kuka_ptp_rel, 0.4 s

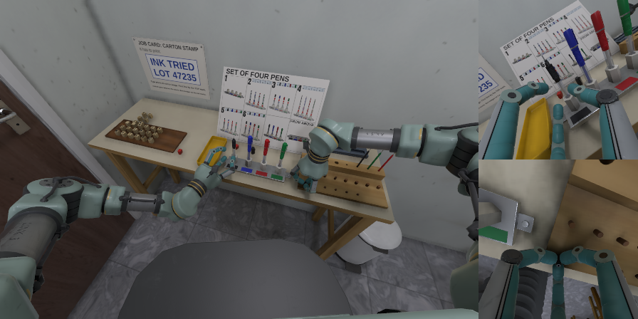R joints 84 47 -106 101 -123 84 -28, 483 -264 14, 0 0 -100, -50 -87 0, 7, tips 0 -11 132, 10 6 132, -10 6 132. L joints 62 32 -111 102 -40 -62 -128, 575 20 82, 82 -57 0, -57 -82 0, 36, tips 0 26 146, 23 -13 146, -23 -13 147. Torso joints 362. Base. Camera 104 -4 594, 66 -3 -75, -5 -100 0

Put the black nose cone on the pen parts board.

R: GRIP(8.8)
R: SET_thumb({thumb_x 0.0, thumb_y -12.5, thumb_z 7.4})
R: SET_index({index_x 15.7, index_y 7.3, index_z 11.1})
R: SET_middle({middle_x -14.8, middle_y 10.7, middle_z 12.1})
